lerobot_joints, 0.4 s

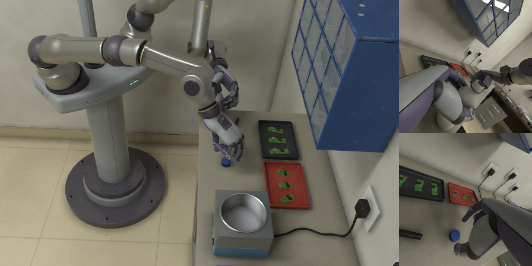R joints -24 71 33 -30 49 20, 752 -3 54, 0 0 -100, 98 20 0, 30, tips 17 16 136, 26 87 138, 5 37 99, -11 31 88. L joints 0 35 131 -33 -57 73, 580 106 95, 31 -92 -22, -95 -32 2, 46, tips 18 -20 137, 25 -81 138, 6 -84 138, -15 -84 134. Camera 1283 -655 952, -51 50 -70, 67 74 5
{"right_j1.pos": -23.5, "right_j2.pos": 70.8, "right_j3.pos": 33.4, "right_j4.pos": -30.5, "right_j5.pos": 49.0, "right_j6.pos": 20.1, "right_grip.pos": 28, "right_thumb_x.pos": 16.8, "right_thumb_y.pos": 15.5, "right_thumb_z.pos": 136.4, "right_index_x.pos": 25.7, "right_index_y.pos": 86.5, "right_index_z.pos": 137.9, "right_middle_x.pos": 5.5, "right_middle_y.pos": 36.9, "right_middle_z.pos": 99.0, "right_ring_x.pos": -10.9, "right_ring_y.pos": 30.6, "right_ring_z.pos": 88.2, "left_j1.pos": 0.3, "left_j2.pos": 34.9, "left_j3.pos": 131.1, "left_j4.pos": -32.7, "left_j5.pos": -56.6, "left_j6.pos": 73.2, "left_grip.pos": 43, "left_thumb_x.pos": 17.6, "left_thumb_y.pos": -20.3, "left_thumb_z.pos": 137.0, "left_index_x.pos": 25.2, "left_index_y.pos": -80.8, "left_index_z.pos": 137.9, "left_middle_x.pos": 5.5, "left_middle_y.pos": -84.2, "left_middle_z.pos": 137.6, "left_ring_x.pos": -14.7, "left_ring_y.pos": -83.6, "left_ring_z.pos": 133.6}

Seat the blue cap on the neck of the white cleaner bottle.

{"right_j1.pos": -23.1, "right_j2.pos": 70.1, "right_j3.pos": 38.2, "right_j4.pos": -32.2, "right_j5.pos": 45.3, "right_j6.pos": 22.5, "right_grip.pos": 24, "right_thumb_x.pos": 16.8, "right_thumb_y.pos": 19.5, "right_thumb_z.pos": 136.4, "right_index_x.pos": 25.7, "right_index_y.pos": 84.0, "right_index_z.pos": 137.9, "right_middle_x.pos": 5.5, "right_middle_y.pos": 36.5, "right_middle_z.pos": 99.0, "right_ring_x.pos": -10.9, "right_ring_y.pos": 30.7, "right_ring_z.pos": 88.3, "left_j1.pos": 0.3, "left_j2.pos": 34.8, "left_j3.pos": 131.1, "left_j4.pos": -32.7, "left_j5.pos": -56.6, "left_j6.pos": 73.3, "left_grip.pos": 30, "left_thumb_x.pos": 18.9, "left_thumb_y.pos": -47.9, "left_thumb_z.pos": 130.0, "left_index_x.pos": 23.3, "left_index_y.pos": -62.3, "left_index_z.pos": 133.4, "left_middle_x.pos": 5.5, "left_middle_y.pos": -77.8, "left_middle_z.pos": 135.6, "left_ring_x.pos": -14.8, "left_ring_y.pos": -80.1, "left_ring_z.pos": 133.2}
